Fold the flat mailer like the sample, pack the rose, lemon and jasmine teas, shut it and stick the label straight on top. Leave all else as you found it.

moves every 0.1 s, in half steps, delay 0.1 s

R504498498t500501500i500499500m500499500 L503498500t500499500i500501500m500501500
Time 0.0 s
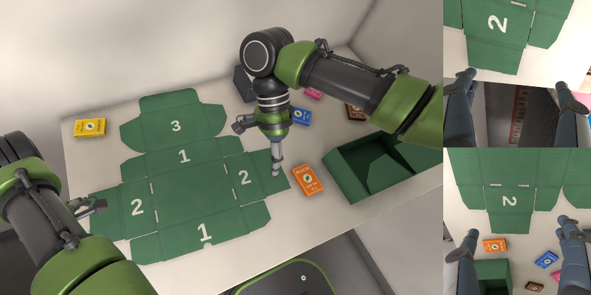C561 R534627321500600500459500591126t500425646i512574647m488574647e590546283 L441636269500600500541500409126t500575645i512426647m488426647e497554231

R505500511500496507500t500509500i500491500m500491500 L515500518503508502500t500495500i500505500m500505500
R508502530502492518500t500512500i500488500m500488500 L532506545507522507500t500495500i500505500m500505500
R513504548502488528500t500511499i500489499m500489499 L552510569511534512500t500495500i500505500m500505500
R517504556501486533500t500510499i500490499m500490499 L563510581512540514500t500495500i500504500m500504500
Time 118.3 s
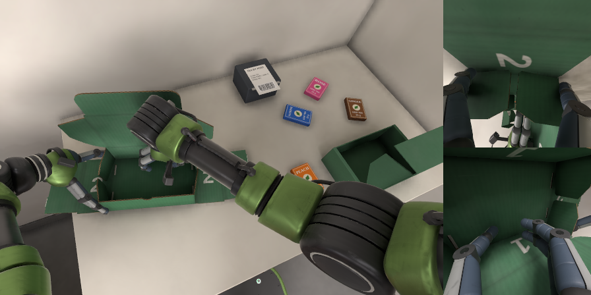C561 R468648316453588505412453487035t500462650i512514646m488515647e548575262 L437655307567574503495500600126t500580643i512426646m488415642e455580230

Rt500521496
Rt500512497
R504492498t500500498i500505500m500505500
R508458486t500494499i500508500m500508500 Lm500512505
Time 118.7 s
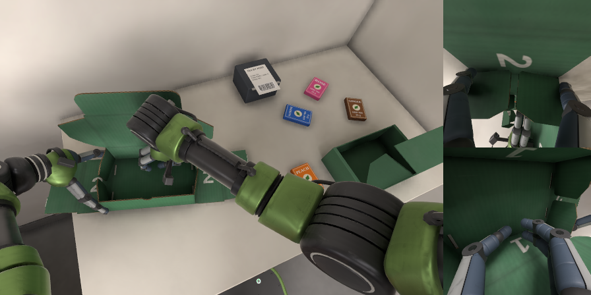C561 R468648316452588505412453487016t500482646i512515646m488516647e548575262 L437655307567574503496501600126t500580643i512427647m488416642e455580230

R517420473500500503500t500494500m500507500
R531394466501504506500
R553390466500506510500
R571396472502510514500
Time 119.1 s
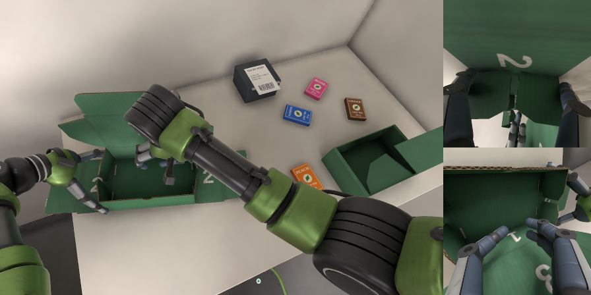C561 R472633312450587506414451488028t500477646i512522646m488522647e555579256 L437655307567574503495501600126t500580643i512427647m488416642e455580230

R588404479503512520500
R601418485504514522500
R613432489503512524500
R623454496502508526500
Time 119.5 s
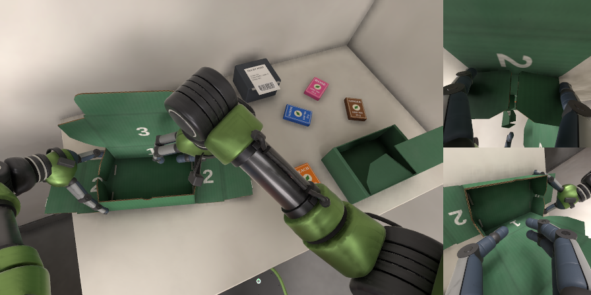C561 R488618309441580512419441493029t500477646i512522646m488523647e571585248 L437655307567574503496501600126t500580643i512427647m488416642e455580230

R630476503502502526500
R632496507500498527500
R632510510500498527500
R626532513500498532500
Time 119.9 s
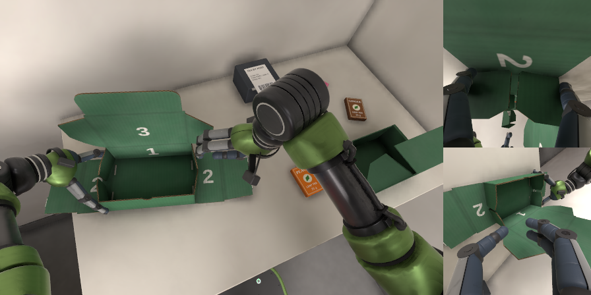C561 R510615310429569512430429493029t500477646i512522646m488523647e586588235 L437655307567574503496501600126t500580643i512427647m488416642e455580230

R614556515497496535500
R594584515495496538500
R573602515494496540500
R541618512496498541500
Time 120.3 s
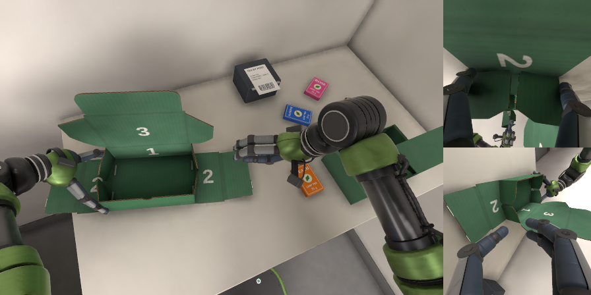C561 R526627312415552508447415494029t500477646i512522646m488523647e590587225 L437655307567574503496501600126t500580643i512427647m488416642e455580230

R514618508497498539500
R502586504499500526500
R499544502
hold
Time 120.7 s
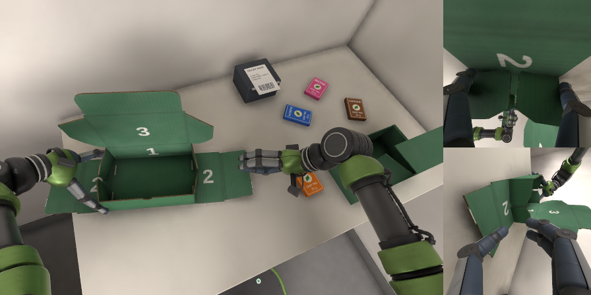C561 R528643314407536507463407495029t500477646i512522646m488523647e589587226 L437655307567574503496501600126t500580643i512427647m488416641e455580230

hold
R501500498
R501500498
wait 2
R500500497
hold
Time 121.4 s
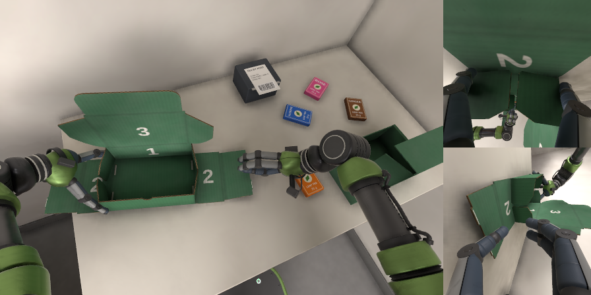C561 R528643314407537507463407495029t500477646i512522646m488523647e589587226 L437655307567574503496501600126t500580643i512427647m488416641e455580230

hold
R500500500499500502500
hold
hold
hold
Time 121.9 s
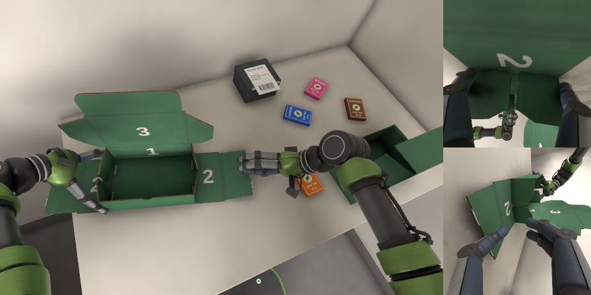C561 R527643314407536507464407495029t500477646i512522646m488523647e589587226 L437655307567574503496501600126t500580643i512427647m488416641e455580230

R512502504496500492500t500505500i500495500m500495500
R523506509493498485500
R531508515489498480500t500505500m500495500
R533512516489498478500t500503499m500498499
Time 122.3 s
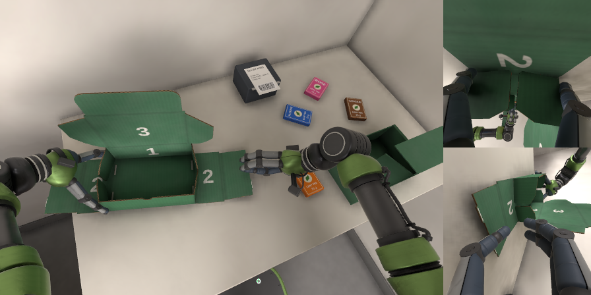C561 R530644315409542505458409498020t500481646i512518646m488518647e588588229 L437655307567574503496501600126t500580643i512427647m488416641e455580230

R532528510491500471500t500509497i500494498m500493498
R527542507496500468500t500503499i500498499m500498499
R514548500498500472500t500506498i500495499m500495499
R501540498t500496502i500501501m500502501
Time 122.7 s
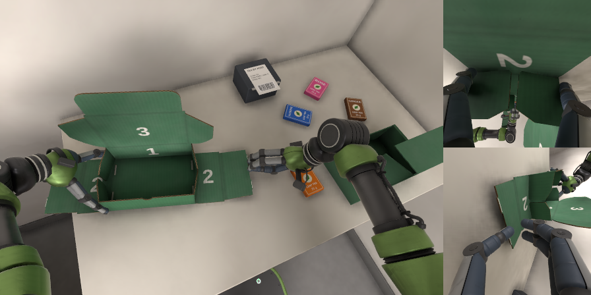C561 R535651316418557503443418502010t500487644i512514645m488514645e587588232 L437655307567574503496501600126t500580643i512427647m488416641e455580230

R485526497m500502501
R473512496500500497500
R466502496
R466498496
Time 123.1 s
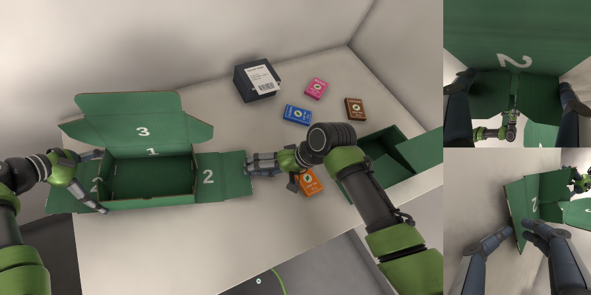C561 R531654316420560502440420502015t500483646i512515646m488516646e587588234 L437655307567574503496501600126t500580643i512427647m488416641e455580230

R475498497
hold
R497500498
hold
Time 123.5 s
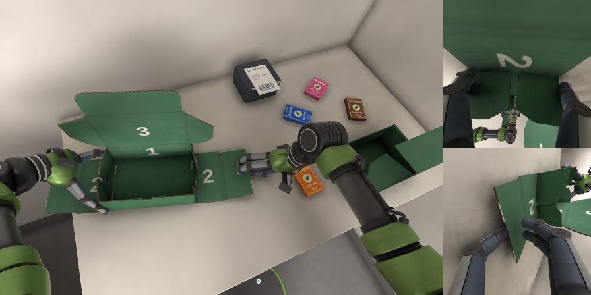C561 R528654316420560502440420502016t500483646i512515646m488516646e587588234 L437655307567574503496501600126t500580643i512427647m488416641e455580230

hold
Rt500506499i500496500m500496500
hold
Rt500505500i500496500m500495500
Rt500504500i500496500m500495500
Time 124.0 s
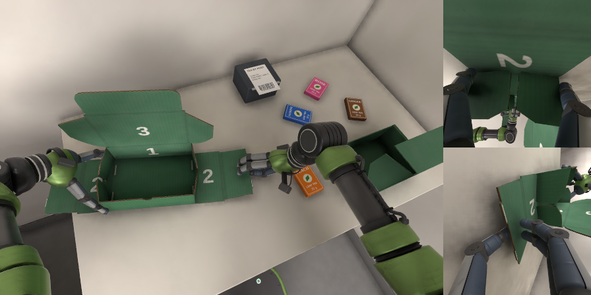C561 R528654316420560502440420502007t500488645i512512646m488512646e587588234 L437655307567574503495501600126t500580643i512427647m488416641e455580230

Rt500504500i500496500m500495500
Rt500505500i500496500m500495500
Rt500499500i500496500m500500499
Rt500501499i500500501m500499499
Rt500507497i500496498m500494498
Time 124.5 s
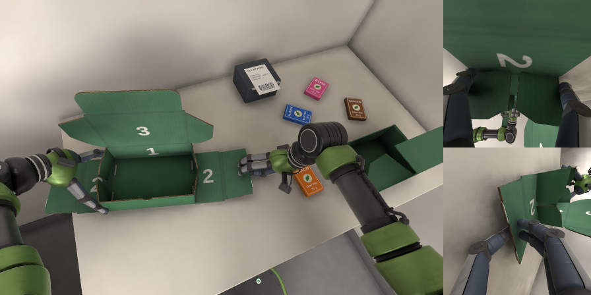C561 R528654316420560502440420502003t500489646i512508647m488510646e587588234 L437655307567574503495501600126t500580643i512427647m488416641e455580230

Rt500514494i500492496m500490497
Rt500517492i500489494m500487495
hold
Ri500489495
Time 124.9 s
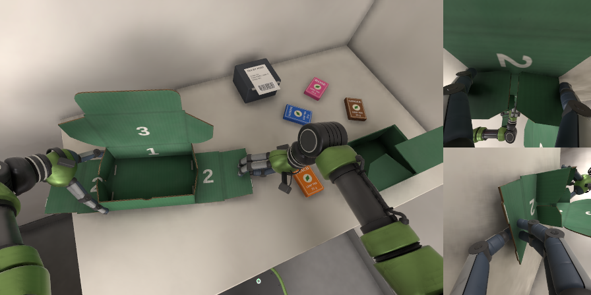C561 R528654316420560502440420502000t500492645i512507646m488508647e587588234 L437655307567574503495501600126t500580643i512427647m488416641e455580230

hold
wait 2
R498492499
R493478495
R485464494501500498500
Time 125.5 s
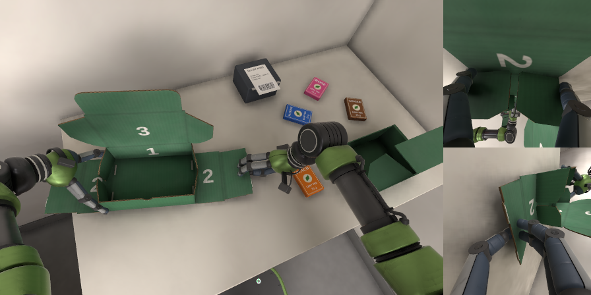C561 R528653316420560503440420502000t500492645i512507646m488508647e587588234 L437655307567574503495501600126t500580643i512427647m488416641e455580230

R480456493500500497500
R473452493499500494500
R469448495499500492500
R462446495501500488500t500513494m500486494
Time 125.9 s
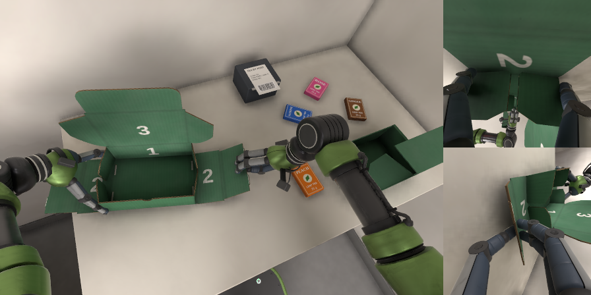C561 R524645315422562503438422502000t500493644i512507646m488509647e587588233 L437655307567575502496500600126t500580643i512426647m488415641e455580230

R457446494500500486500
R462456495499500487500
R473472496
hold
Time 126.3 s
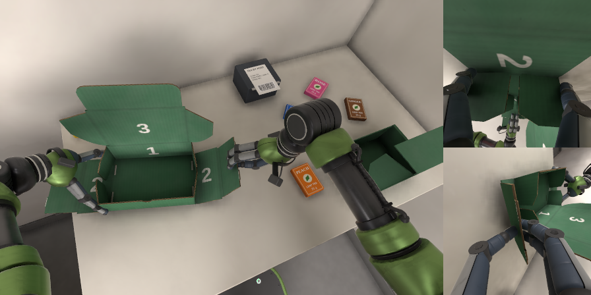C561 R519637314427568503432427502000t500494644i512507646m488509647e586588236 L437655307567575502496500600126t500581643i512426647m488414640e455580230

hold
Rt500511495m500484492
hold
R496500499t500508497i500491496m500488495
R488494499500500497500t500503499i500497499m500496499
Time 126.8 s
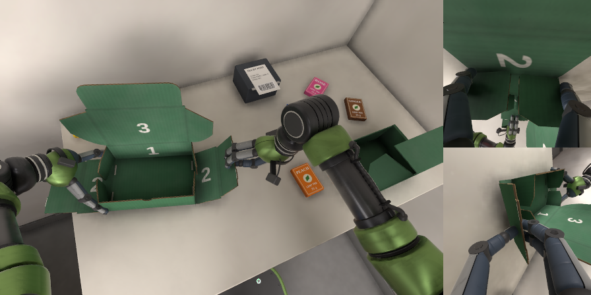C561 R518637314427568503432427502000t500494644i512507646m488509647e586588236 L437655307567575502496501600126t500581643i512426647m488415641e455580230

R478486499t500499500i500501500m500501500
R467474499t500498500i500502500m500502500
R456464496499500504500t500496500i500503499m500503499
R445456495501498513500t500495500i500504499m500503499
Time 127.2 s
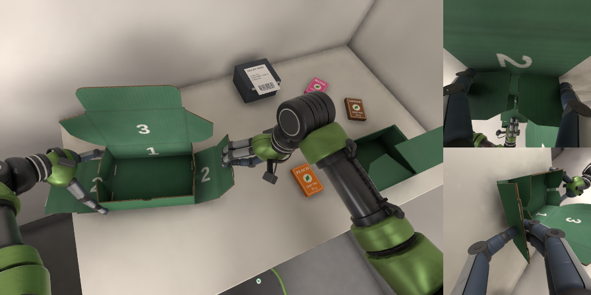C561 R514634314428569503431428502002t500492644i512510647m488512648e585588238 L437655307567575503496501600126t500580643i512426647m488416641e455580230

R439454493501498523500t500485501i500512500m500511499
R433458492501500530500t500483502m500510500
R428464491501500533500t500484501m500507500
R425472489501500533500t500489501
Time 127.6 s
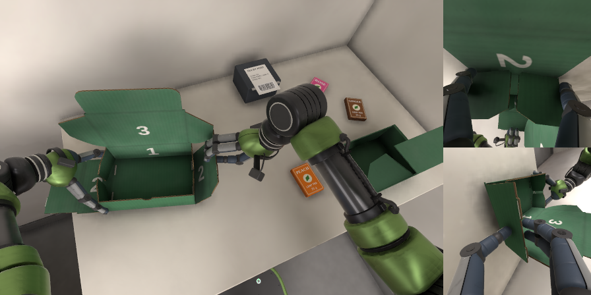C561 R504626313420559503441420502027t500476645i512520646m488521647e584588239 L437655307567575503496501600126t500581643i512426647m488415641e455580230

R425482489500500532500
R429492489499500529500t500498501i500501500
R436500489500500524500t500501501
R447506492501500520500t500503500
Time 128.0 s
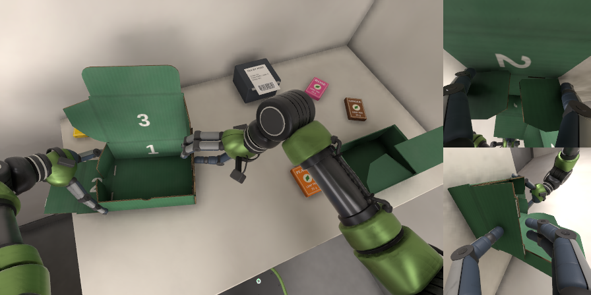C561 R491623312411545503455411502037t500468645i512522646m488523647e583587240 L436655307567575502495501600126t500582642i512425646m488414640e455580230

R456508493501500516500t500505500
R471506496t500506500
R491502499t500505501 L507502497
R526494501
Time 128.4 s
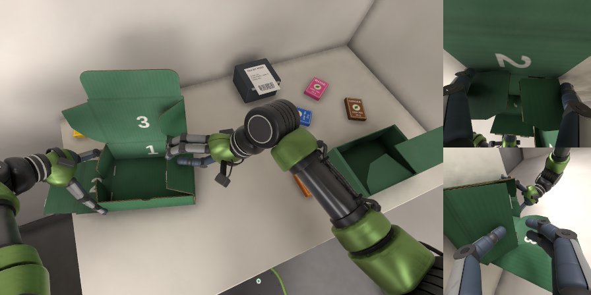C561 R485624311408538503462408501031t500474645i512522646m488523647e582587241 L436655307567575502495501600126t500582642i512425646m488414640e455580230

R561488504
R592490509
R608500510t500499500
R614518512t500499500
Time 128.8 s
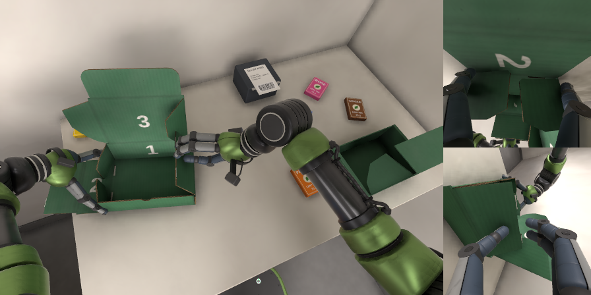C561 R495623312407538503462407501028t500477646i512522646m488523647e586588236 L437655307567574502496501600126t500581642i512425646m488415641e455580230

R612536511t500499500
R602554511
R590568507
R572572502504500501500
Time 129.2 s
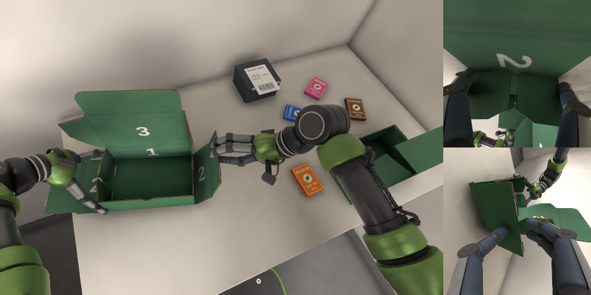C561 R513629314407537503463407501029t500476646i512522646m488523647e588588231 L437655307567574503496500600126t500579643i512426647m488415641e455580230

R557572496509500501500
R548568495512500501500
R543564494510502500500
R531544495507502500500
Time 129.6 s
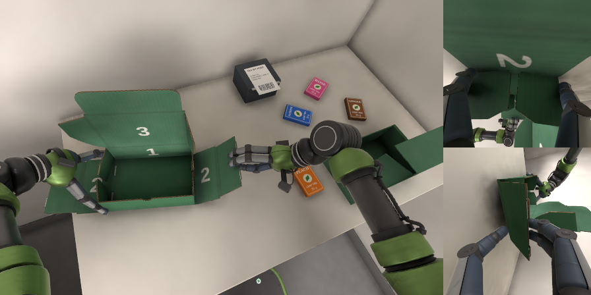C561 R523641314407536504464407497029t500476646i512522646m488523647e588588228 L437655307567574503496500600126t500579643i512426647m488415641e455580230

hold
hold
hold
R501500498
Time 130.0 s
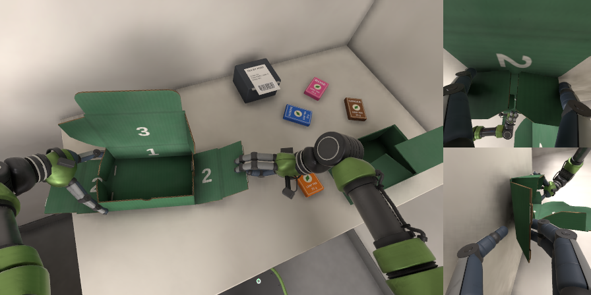C561 R526645313407536506464407495029t500476646i512522646m488523647e588588228 L437655307567574503496500600126t500579643i512426647m488415641e455580230

hold
R516492502500500493500
R541476504500500483500
R564470506500502473500
R571480506499502467500
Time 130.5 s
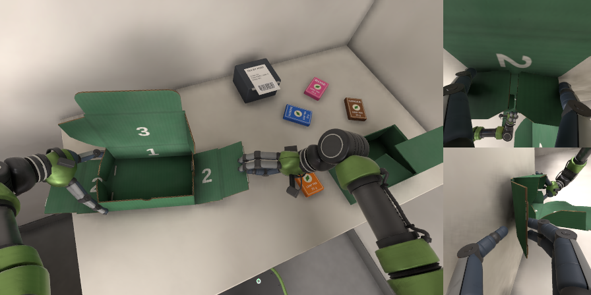C561 R531643314410543506456410495029t500476646i512522646m488523647e588587226 L437655307567574503496500600126t500579643i512426647m488415641e455580230

R558492504498502472500
R535500503
R514500500500500493500
hold
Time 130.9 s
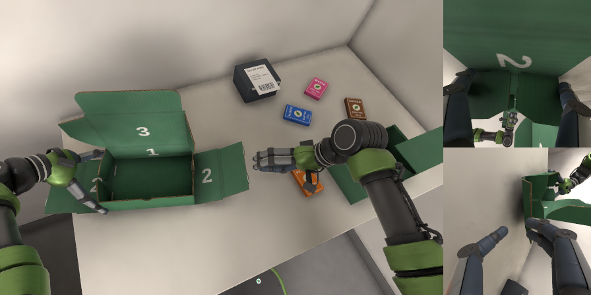C561 R539642315416554506445416496029t500476646i512522646m488523647e588587226 L437655307567574503496500600126t500579643i512426647m488415641e455580230

hold
R501500498
R500504497
R499528492500502510500
R492550487501502523500
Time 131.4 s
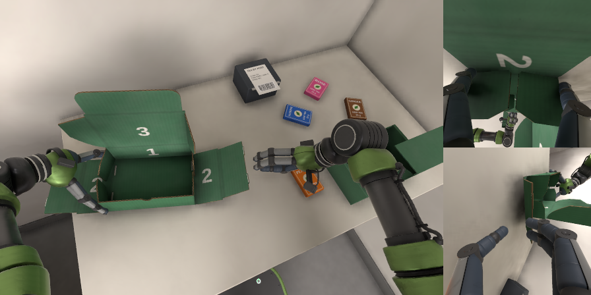C561 R538643315416554507446416496029t500476646i512522646m488523647e588587226 L437655307567574503496500600126t500579643i512426647m488415641e455580230

R479554485500502524500
R466538489502502518500
R459520493500500510500
R460508494
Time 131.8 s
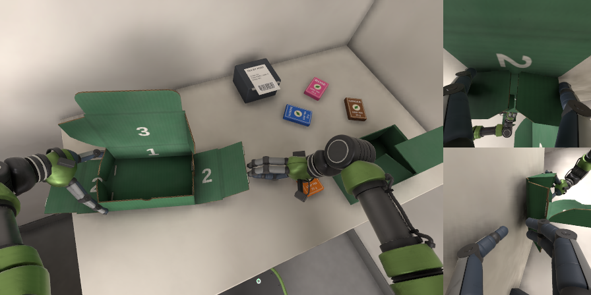C561 R533651313410543507457410496029t500476646i512522646m488523647e588587226 L437655307567575503496500600126t500579643i512426647m488415641e455580230

R473502496
hold
hold
hold
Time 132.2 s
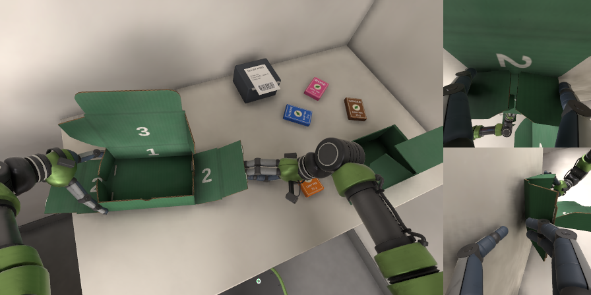C561 R530651312410543507457410496029t500476646i512522646m488523647e589587226 L437655307567574503496500600126t500579643i512426647m488415641e455580230

hold
hold
hold
R502498501
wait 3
R488488496500500503500t500496500i500504500m500504500
R473480496501500506500t500488500i500512500m500512500
R462474495501500508500t500481500i500520500m500520500
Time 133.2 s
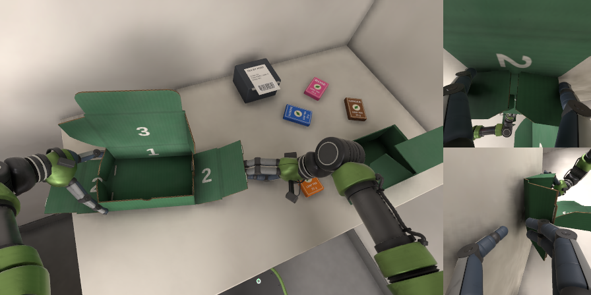C561 R529650312410542507458410496033t500474646i512524646m488525647e589587226 L437655307567574503496500600126t500579643i512426647m488415641e455580230

R455474495500500510500t500478500i500523500m500523500
R450474494501500513500i500517500
R446476494501498516500t500491499
R443480494500498517500
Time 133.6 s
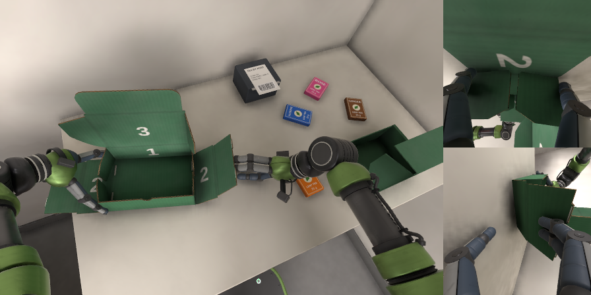C561 R521646312407537507463407496079t500451646i512547647m488548647e589587227 L437655307567574503496500600126t500579643i512426647m488415641e455580230

R440484495500498517500i500503500
R437486495500500517500
R439490493502500518500
R441494493502498518500
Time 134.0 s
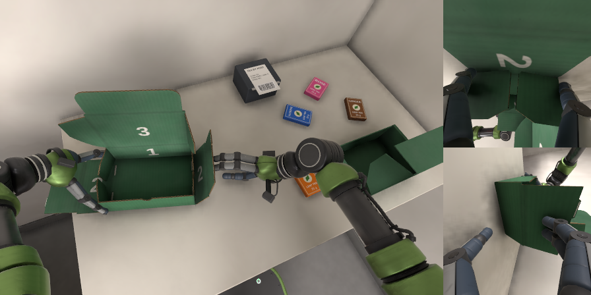C561 R512643311404528507471404495083t500449645i512550647m488549647e589588229 L437655307567574503496500600126t500579643i512426647m488415641e455580230

R446500494502498518500
R452502495501498516500
R461506497501500513500
R470506494
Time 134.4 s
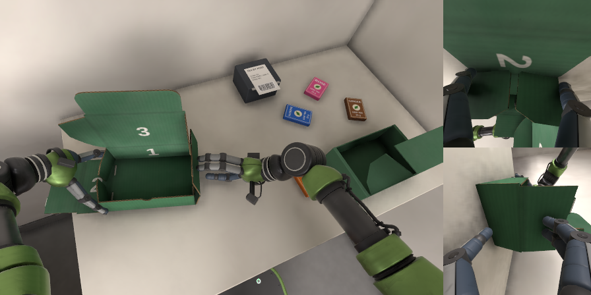C561 R502642310402518506482402494083t500449645i512550647m488549647e588588232 L437655307567575503496500600126t500579643i512426647m488415641e455580230

R480508491i500498500
R484508491500500500500
R486510492i500491501
R487508494i500488502
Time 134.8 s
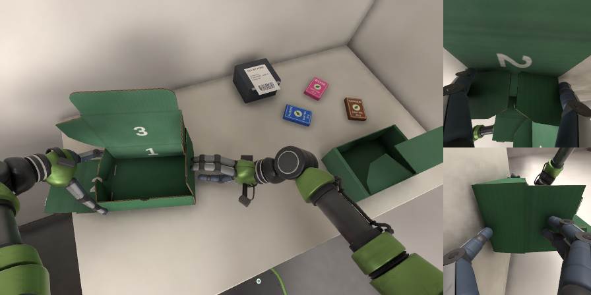C561 R498643309401513506487401494088t500449645i512559645m488549647e587588233 L436655307566575502496500600126t500579643i512426647m488415641e455580231

R489506495i500485502
R489506495i500482503
R491508496i500480503
Ri500478503
